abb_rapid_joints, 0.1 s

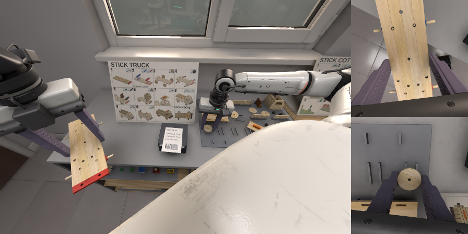R joints 53 83 -66 124 -100 82 -96, 337 -369 27, 0 0 -100, 68 73 0, 44. L joints 104 28 -86 105 -74 97 -101, 400 79 215, 0 0 -100, 0 -100 0, 72. Torso joints 269. Base. Head -33 49. Camera 136 -43 500, 55 -36 -75, -55 -84 0
T_ROB_R: MoveAbsJ [52.8,83.4,-65.6,124.0,-100.4,81.7,-96.4], vmax, fine, tool0;
T_ROB_R: g_MoveTo 43.6;
T_ROB_L: MoveAbsJ [104.5,27.6,-85.6,104.8,-74.3,97.3,-101.4], vmax, fine, tool0;
T_ROB_L: g_MoveTo 71.5;
Set_torso [268.5];
Set_base [0.0,0.0,0.0];
Set_head [-33.1,48.7];

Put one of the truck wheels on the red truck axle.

T_ROB_R: g_MoveTo 32.7;
T_ROB_L: g_MoveTo 61.6;
Set_base [0.0,-0.1,0.0];
